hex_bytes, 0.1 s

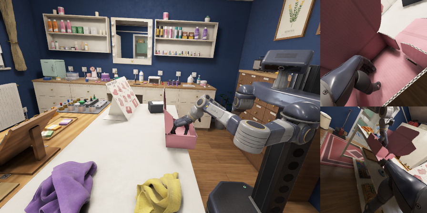R 303 469 1056, -20 94 -28, -53 -35 -77, 96, tips 15 -36 106, 21 130 107, 4 130 108, -13 131 105, -31 125 83. L 135 433 785, 0 100 0, 97 0 -24, 37, tips 16 -21 124, 21 -72 125, 4 -73 125, -12 -73 122, -27 -75 109. Base. Camera 1251, 1 32 95, 100 -5 0

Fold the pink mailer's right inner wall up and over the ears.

8067B38B97947C185D0008008008008008008008008008008008008008008008008008008008008008009E1800800800800800800800800800800800800800800800800800800
